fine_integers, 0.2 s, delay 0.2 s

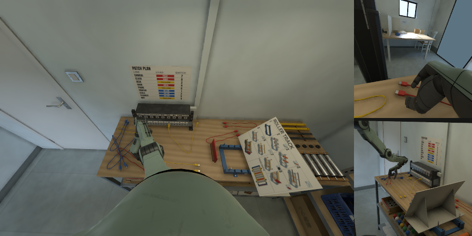R 441 253 72, -26 -37 -89, -81 58 0, 17, tips 19 31 148, 20 82 150, 8 52 89, -13 49 80. Base. Head 2 51. Camera 107 3 948, 63 3 -78, 4 -100 0
44133,25335,7236,12432,-24083,2930,1657,1910,3126,14845,2004,8163,15027,835,5223,8907,-1346,4853,7973,0,0,0,419,8896

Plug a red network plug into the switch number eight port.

40864,23503,3402,14270,-23135,3458,1689,1924,3107,14848,1986,8176,14993,825,5203,8895,-1346,4843,7937,10,0,1,419,8896
